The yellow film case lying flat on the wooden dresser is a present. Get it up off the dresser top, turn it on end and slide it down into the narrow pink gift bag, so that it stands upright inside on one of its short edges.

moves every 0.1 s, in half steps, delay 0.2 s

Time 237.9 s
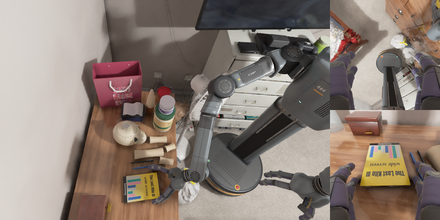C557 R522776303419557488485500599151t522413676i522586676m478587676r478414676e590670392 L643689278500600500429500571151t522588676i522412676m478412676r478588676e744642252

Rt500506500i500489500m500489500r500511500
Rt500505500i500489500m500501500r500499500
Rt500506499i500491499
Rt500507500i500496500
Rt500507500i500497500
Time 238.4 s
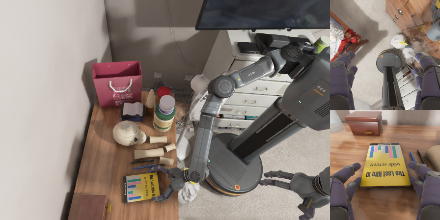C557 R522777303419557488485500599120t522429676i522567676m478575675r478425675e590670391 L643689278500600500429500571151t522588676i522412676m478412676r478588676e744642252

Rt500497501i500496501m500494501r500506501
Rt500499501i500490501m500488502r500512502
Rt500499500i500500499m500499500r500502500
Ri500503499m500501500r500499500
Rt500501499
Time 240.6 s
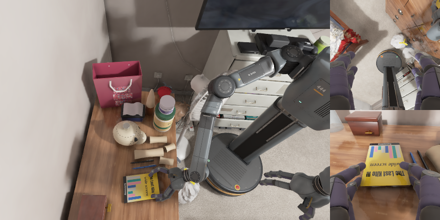C557 R522776303419557488485500599087t522441677i522547676m478575676r478426676e590670391 L643689278500600500429500571151t522588676i522412676m478412676r478588676e744642252

R500486500
R497472499
R496458500
R494444501
R495436498
R493434499
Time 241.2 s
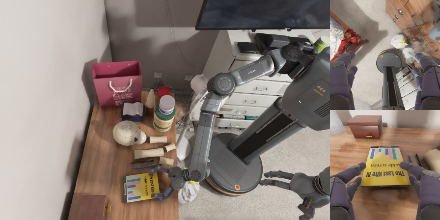C557 R521771303419557488485500599087t522441677i522547676m478575676r478426676e588667394 L643689278500600500429500571151t522588676i522412676m478412676r478588676e744642252

R495434498502500499500
R493438499502500495500
R490442498502500490500
R488452499503502480500
R488458499504502473500
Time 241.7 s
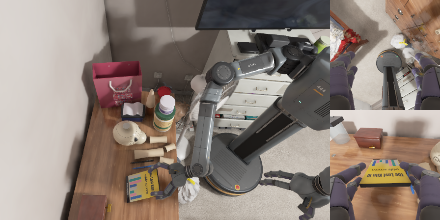C557 R520753303420559488485500599087t522441677i522547676m478575676r478426676e584657400 L643689278500600500429500571151t522588676i522412676m478412676r478588676e744642252

R486464499504500469500
R485470497505500466500
R486476499506500465500
R487478498505500463500
R489478501505500466500
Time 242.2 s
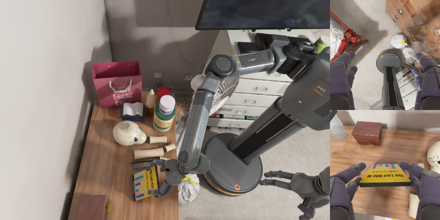C557 R517743302437577491486500599087t522441677i522547676m478575676r478426676e583653404 L643689278500600500429500571151t522588676i522412676m478412676r478588676e744642252

R491474505502500470500
R499462514500502475500
R503448528500506482500
R513432541497510490500
R520420551495510496500
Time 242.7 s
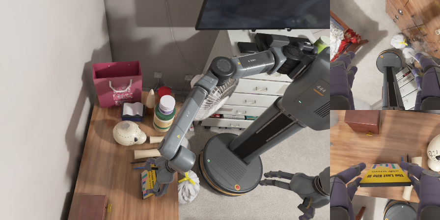C557 R515736304463593495486500599087t522441677i522547676m478575676r478426676e584653401 L642689278500600500429500571151t522588676i522412676m478412676r478588676e744642252

R523414556495512498500
R524412558496512500500
R523412556497512499500e499462566
R522412554497512499500e502464560
R522420550497512499500 Le498492501
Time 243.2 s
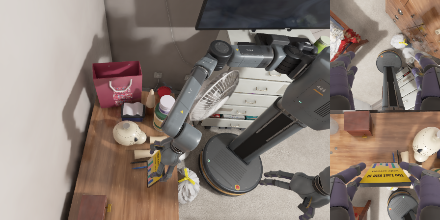C557 R520715317467594494496505600087t522441677i522547676m478575676r478426676e581644420 L643689278500600500430500571151t522588676i522412676m478412676r478588676e744642252

R519430544497510499500
R513448534497508499500
R509470522
R503484510
hold
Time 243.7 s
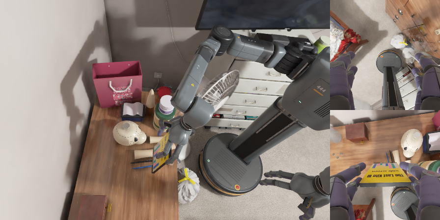C557 R526695329466594493505509599087t522441677i522547676m478575676r478426676e582637434 L643689278500600500430500571151t522588676i522412676m478412676r478588676e744641252

hold
hold
hold
R498492510500504500500
R493482517498508501500
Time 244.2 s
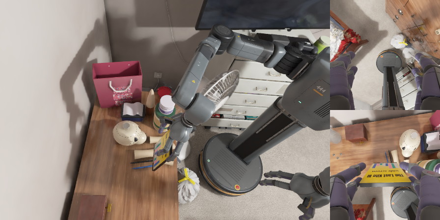C557 R526693331467594494506509599087t522441677i522547676m478575676r478426676e582637435 L643689278500600500430500571151t522588676i522412676m478412676r478588676e744641252

R486468533494512501500
R478454548494518501500
R473442560492524502500
R470436568492526502500
R468432571489526501500
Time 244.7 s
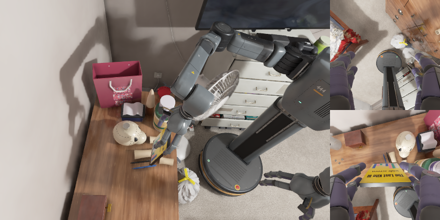C557 R523687337465594494515512598087t522441677i522547676m478575676r478426676e583636440 L643689277500600500429500571151t522588676i522412676m478412676r478588676e744641252

R468432571489526501500
R468434571492528502500
R468434571492528502500
R463442572491528500500
R458452574492526502500
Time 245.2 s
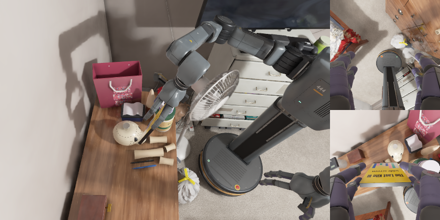C557 R514669357462592494539522590087t522441677i522547676m478575676r478426676e586634452 L643689278500600500429500571151t522588676i522412676m478412676r478588676e744641252

R451466578492524502500
R446478581492524502500
R442490583492524502500
R439494582492524502500
R439496582490524503500e506498515
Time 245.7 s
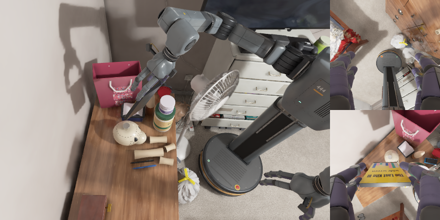C557 R501657378460592496559529575087t522441677i522547676m478575676r478426676e589634459 L643689278500600500429500571151t522588676i522412676m478412676r478588676e744641252

R441496581490524503500e508498516
R442496583492524502500e504498507
R442496583492524502500
R446496585492524502500
R452496589493524504500
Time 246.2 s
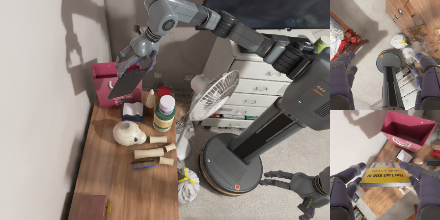C557 R484656401459591497574536557087t522441677i522547676m478575676r478426676e591635462 L643689278500600500430500571151t522588676i522412676m478412676r478588676e744641252

R458496592491522505500
R463496597491522505500
R466498597492522502500
R468498594492522502500
R472498583495520503500
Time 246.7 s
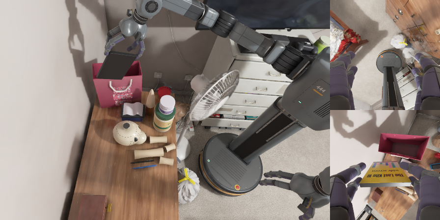C557 R471656426457590499584541536087t522441677i522547676m478575676r478426676e592635464 L643689278500600500430500571151t522588676i522412676m478412676r478588676e744641252

R476500569496516502500
R484498547496510502500
R491496530499508503500
R496498514501504502500
hold
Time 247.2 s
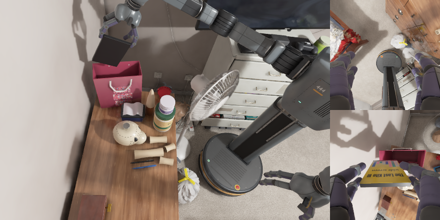C557 R464656446456590500588543520087t522441677i522547676m478575676r478426676e591633462 L642689278500600500429500571151t522588676i522412676m478412676r478588676e744641252

R502498499
hold
hold
hold
R502498499
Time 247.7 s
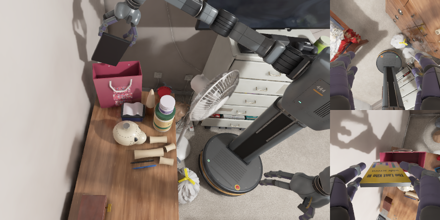C557 R463656449456590501588543518087t522441677i522547676m478575676r478426676e591633462 L643689278500600500429500571151t522588676i522412676m478412676r478588676e744641252

hold
hold
hold
R502504499497500499500
R504512498495498498500
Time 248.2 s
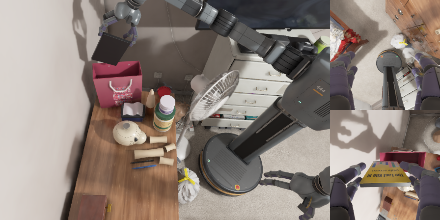C557 R463656449456590501588543518087t522441677i522547676m478575676r478426676e591633462 L643689278500600500430500571151t522588676i522412676m478412676r478588676e744641252

R503528496495496498500
R500546496494496497500
R501564497495496496500
R502576499497498495500
R502584499499498494500
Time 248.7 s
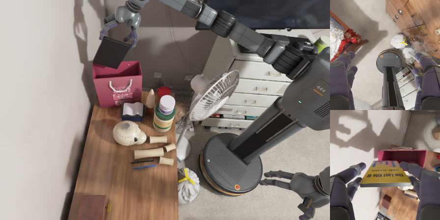C557 R464662448457590497589542518087t522441677i522547676m478575676r478426676e591636464 L643689278500600500430500571151t522588676i522412676m478412676r478588676e744641252

R502586499498500492500
R500588500499500494500
R500588500501500493500
R502588499501500493500
R502586499501500493500e493512488
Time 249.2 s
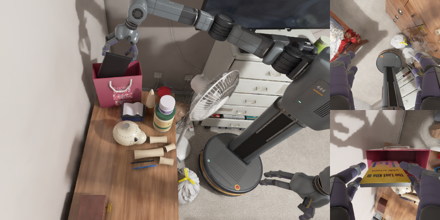C557 R464685448463593495591537519087t522441677i522547676m478575676r478426676e592642465 L643689278500600500429500571151t522588676i522412676m478412676r478588676e744641252

R500582500501500493500
R502576499502498495500
R503572501502500495500
R502566499500500496500
R502562499500500496500
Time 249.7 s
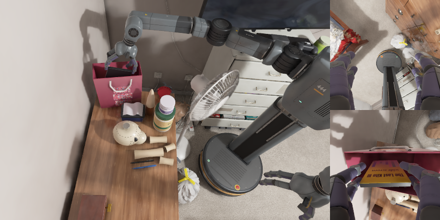C557 R464709448470595497593530520087t522441677i522547676m478575676r478426676e589646461 L643689278500600500430500571151t522588676i522412676m478412676r478588676e744641252

R501560502502500495500
R502556499502500495500
R502550499500500496500
R502542499
R500534500
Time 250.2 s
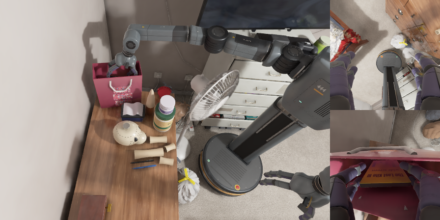C557 R464727448475597498595525520087t522441677i522547676m478575676r478426676e587652454 L643689278500600500429500571151t522588676i522412676m478412676r478588676e744640252

R500524500
R502516499
R502510499
R500506500
hold
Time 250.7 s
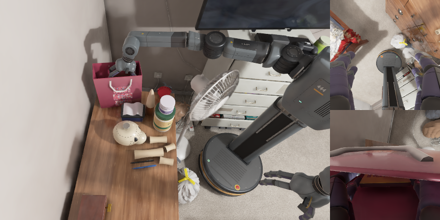C557 R464736448476597498595524520087t522441677i522547676m478575676r478426676e586657449 L643689278500600500429500571151t522588676i522412676m478412676r478588676e744640252

R500506500
hold
hold
hold
R501502502t500493500i500509501m500493502r500508502
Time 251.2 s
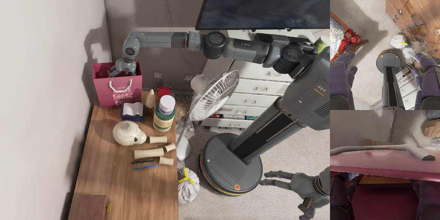C557 R465736447476597497595524519087t522441677i522547676m478574676r478425676e585657449 L643689278500600500429500571151t522588676i522412676m478412676r478588676e744641252

R500500500502500499500t500486501i500526502m500504502r500498502
R500494500t500478500i500534500m500511500r500491500
R500484500i500529498m500512499r500490499
R501470502t500487498m500508498
R501452502499500503500t500492498m500503499r500497499
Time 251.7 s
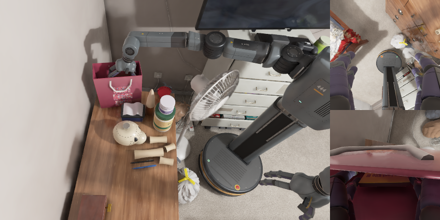C557 R465735447476597498595524520133t522423678i522575678m478581677r478419677e585657449 L642689278500600500429500571151t522588676i522412676m478412676r478588676e744641252

R501438502500500504500t500495499
R500424500498500505500t500499500
R499416498498500505500
R500412500498500505500
R504412498498500505500
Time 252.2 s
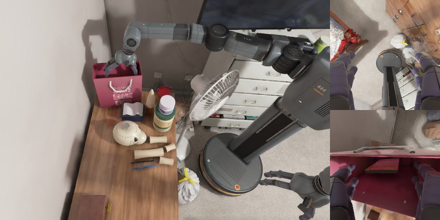C557 R464719448473596497594527519151t522413676i522585676m478586676r478414676e588650456 L643689278500600500429500571151t522588676i522412676m478412676r478588676e744640252

R515416499
R529422496
R547432495
R560442493500500500500
R564456493
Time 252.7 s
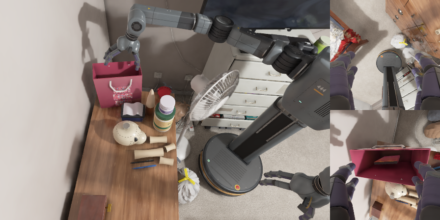C557 R469696447470595496593531519151t522414676i522585676m478586676r478414676e592644466 L643689278500600500429500571151t522588676i522412676m478412676r478588676e744641252

R560468493
R543480495
R527488495
hold
R502500499
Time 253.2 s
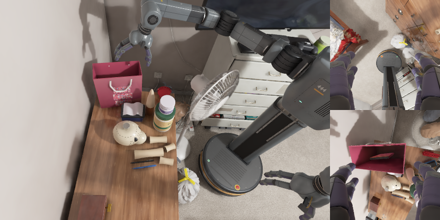C557 R483687446469595497593531519151t522414676i522585676m478586676r478414676e602644480 L643689278500600500430500571151t522588676i522412676m478412676r478588676e744641252

hold
hold
hold
hold
hold
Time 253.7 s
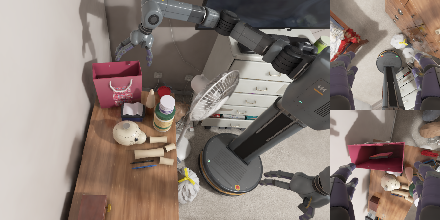C557 R484686445470595496593531519151t522414676i522585676m478586676r478414676e603644481 L643689278500600500429500571151t522588676i522412676m478412676r478588676e744641252

hold
hold
hold
hold
hold
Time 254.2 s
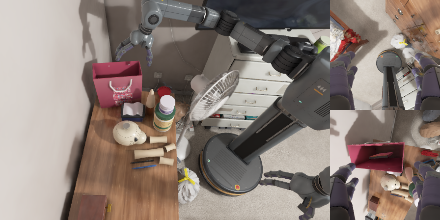C557 R484686445470595496593531519151t522414676i522585676m478586676r478414676e603644481 L643689278500600500430500571151t522588676i522412676m478412676r478588676e744641252

done
